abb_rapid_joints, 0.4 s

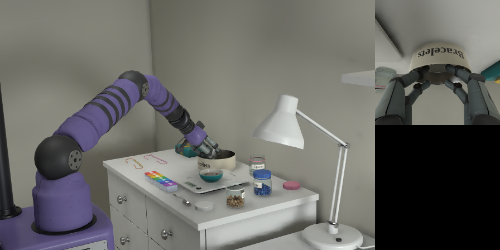R joints -33 64 10 56 -53 34 -23, 742 413 878, 64 7 -76, -10 99 0, 29, tips 18 -23 146, 18 23 147, -18 23 147, -18 -23 147. Torso joints 522. Camera -267 -1308 1426, 46 86 -21, 88 -48 -4
MoveAbsJ [-33.1,64.2,9.6,55.9,-53.0,34.0,-22.8], vmax, fine, tool0;
g_MoveTo 29.3;
Set_thumb [18.1,-22.5,146.4];
Set_index [18.4,22.8,146.5];
Set_middle [-18.4,23.1,146.8];
Set_ring [-18.4,-23.0,146.8];
Set_torso [521.9];

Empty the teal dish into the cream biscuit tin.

MoveAbsJ [-33.4,61.2,9.7,59.0,-52.7,34.6,-22.7], vmax, fine, tool0;
g_MoveTo 30.3;
Set_thumb [18.2,-22.5,146.6];
Set_index [18.4,22.6,147.0];
Set_middle [-18.4,23.4,146.9];
Set_ring [-18.4,-23.4,146.9];
